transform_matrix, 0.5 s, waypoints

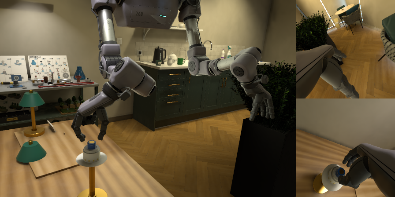R 461 -368 999, 0 0 -100, -29 -96 0, 36, tips 15 22 124, 23 73 125, 5 72 125, -11 40 66, -27 38 60. L 535 282 1016, 19 -4 -98, 8 -100 5, 96, tips 15 12 123, 26 -105 124, 5 -106 125, -16 -106 122, -40 -102 103. Base. Camera 1093 -501 1303, -86 43 -27, 43 90 5
right matrix: 0.957 -0.289 -0.003 0.461 -0.289 -0.957 -0.002 -0.368 -0.003 0.003 -1.000 0.999; gripper: 0.036; thumb: 0.015 0.022 0.124; index: 0.023 0.073 0.125; middle: 0.005 0.072 0.125; ring: -0.011 0.040 0.066; little: -0.027 0.038 0.060
left matrix: 0.979 0.083 0.187 0.535 0.091 -0.995 -0.037 0.282 0.183 0.053 -0.982 1.016; gripper: 0.096; thumb: 0.015 0.012 0.123; index: 0.026 -0.105 0.124; middle: 0.005 -0.106 0.125; ring: -0.016 -0.106 0.122; little: -0.040 -0.102 0.103
base: 0.000 0.000 0.000

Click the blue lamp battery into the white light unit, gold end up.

right matrix: 0.958 -0.288 0.001 0.462 -0.288 -0.958 0.000 -0.368 0.001 0.000 -1.000 0.982; gripper: 0.033; thumb: 0.015 0.023 0.124; index: 0.023 0.072 0.125; middle: 0.005 0.071 0.126; ring: -0.011 0.039 0.066; little: -0.027 0.037 0.060
left matrix: 0.979 0.083 0.187 0.535 0.091 -0.995 -0.038 0.282 0.183 0.054 -0.982 1.017
